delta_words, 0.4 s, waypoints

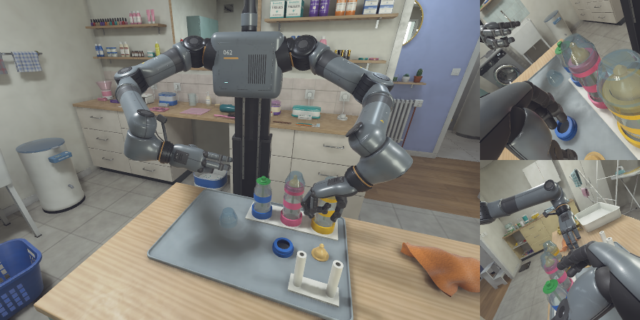R -76 305 643, 60 43 67, 74 0 -67, 91, tips 16 -7 124, 28 100 125, 6 100 125, -13 40 66. L 229 406 499, 0 100 0, 91 0 -41, 40, tips 17 -18 124, 26 -75 125, 6 -75 125, -13 -40 67. Camera 550, 0 44 90, 100 0 0

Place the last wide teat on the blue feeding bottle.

R right 0 tipaway 0 close 1t500500500i500500500r500500500 L right 13 down 55 near 14 ccw 2 open 1t500500500i500500500m500500500r500500500
